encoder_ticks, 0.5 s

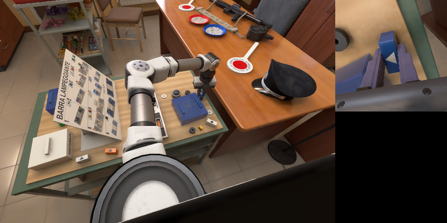R joints -2 88 105 77 89 76 -65, 723 -349 35, 0 1 -100, -18 -98 -1, 20. Torso joints 609. Base. Camera 239 -18 669, 54 -15 -83, -26 -97 0
2026,3051,3238,2926,3056,2909,1307,20,609,0,0,2048

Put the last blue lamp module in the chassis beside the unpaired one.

2020,3076,3222,2941,3039,2931,1303,0,609,0,0,2048
